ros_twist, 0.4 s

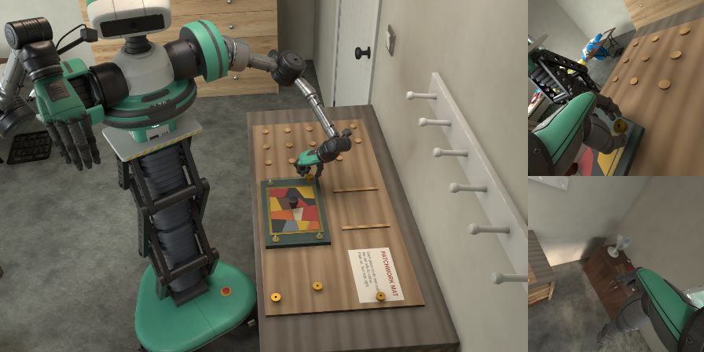R 508 -305 691, 0 0 -100, 100 0 0, 96, tips 15 -12 123, 21 106 124, 4 106 125, -13 107 122, -28 104 102. L 267 435 64, -4 -1 -100, 91 40 -4, 33, tips 15 -23 125, 24 -71 126, 6 -71 125, -10 -40 66, -21 -39 60. Base. Camera 1401 -438 1319, -64 39 -66, 54 84 -4

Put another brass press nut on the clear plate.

right_twist: {linear: {x: 0.000, y: 0.000, z: 0.000}, angular: {x: 0.00, y: 0.00, z: 0.00}}
right_gripper: {position: 0.096}
right_thumb: {thumb_x: 0.000, thumb_y: 0.000, thumb_z: 0.000}
right_index: {index_x: 0.000, index_y: 0.000, index_z: 0.000}
right_middle: {middle_x: 0.000, middle_y: 0.000, middle_z: 0.000}
right_ring: {ring_x: 0.000, ring_y: 0.000, ring_z: 0.000}
right_little: {little_x: 0.000, little_y: 0.000, little_z: 0.000}
left_twist: {linear: {x: 0.046, y: -0.050, z: 0.090}, angular: {x: 0.00, y: 0.00, z: 0.38}}
left_gripper: {position: 0.034}
left_thumb: {thumb_x: 0.000, thumb_y: 0.000, thumb_z: 0.000}
left_index: {index_x: 0.000, index_y: 0.000, index_z: 0.000}
left_middle: {middle_x: 0.000, middle_y: 0.000, middle_z: 0.000}
left_ring: {ring_x: 0.000, ring_y: 0.000, ring_z: 0.000}
left_little: {little_x: 0.000, little_y: 0.000, little_z: 0.000}
cmd_vel: {linear: {x: 0.000, y: 0.000}, angular: {z: 0.000}}
